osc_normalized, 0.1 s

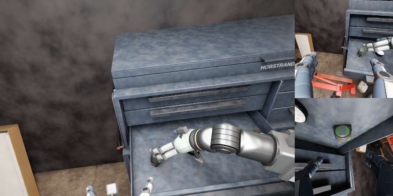R 621 5 147, 77 -6 -64, 7 100 0, 106, tips 0 -62 146, 12 61 146, -12 61 147. L 593 239 220, 69 -53 -50, -62 -78 -2, 126, tips 0 75 145, 12 -74 147, -12 -74 147. Camera 366 353 660, 55 -59 -59, -77 -64 -8

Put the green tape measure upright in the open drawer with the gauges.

done
